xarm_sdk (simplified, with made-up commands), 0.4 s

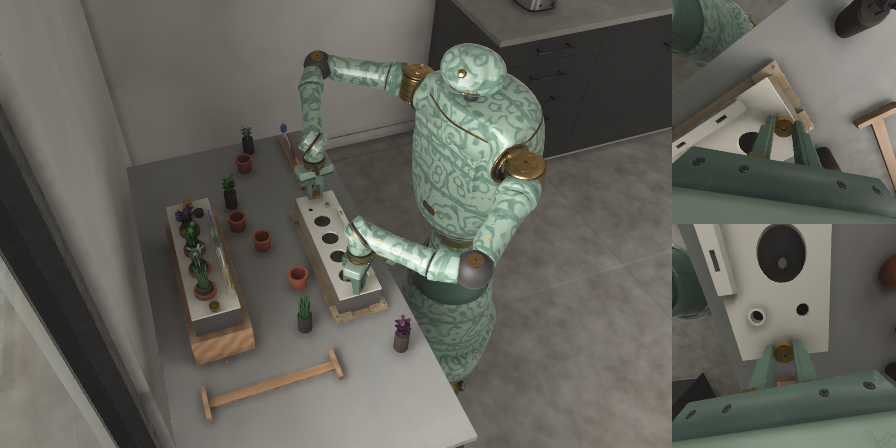R 427 -231 100, 0 0 -100, 100 -9 0, 24. L 499 154 104, -1 2 -100, 82 57 1, 24. Base. Camera 1076 1020 1438, -35 -60 -72, -87 50 0
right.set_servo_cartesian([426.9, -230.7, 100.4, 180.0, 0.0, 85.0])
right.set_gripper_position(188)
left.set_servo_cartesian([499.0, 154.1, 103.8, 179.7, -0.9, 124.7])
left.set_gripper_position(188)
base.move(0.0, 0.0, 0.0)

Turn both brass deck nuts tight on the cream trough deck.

right.set_servo_cartesian([425.7, -231.9, 100.8, 180.0, 0.1, 34.0])
right.set_gripper_position(3)
left.set_servo_cartesian([499.1, 153.4, 104.3, 180.4, -0.6, 73.5])
left.set_gripper_position(3)
base.move(0.0, -0.1, 0.0)
